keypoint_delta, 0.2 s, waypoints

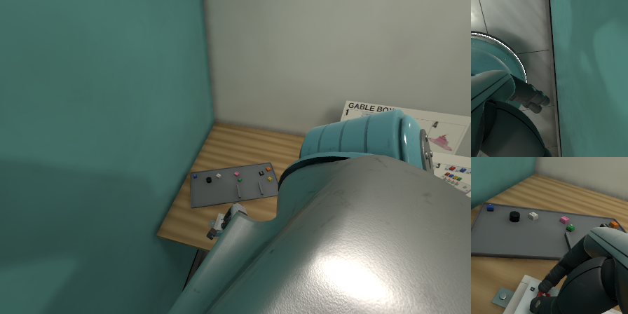R -35 651 294, -45 88 14, 29 0 96, 1, tips 15 35 124, 16 58 126, 7 44 65. L -284 716 -184, -38 24 89, -12 -97 21, 96, tips 15 12 123, 21 -106 124, 4 -106 125. Base. Head -58 48. Camera 695, 0 74 67, 100 0 0

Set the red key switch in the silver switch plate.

R500505500501500504499500496t500507498i501492497m500500500 L500500500 E501500
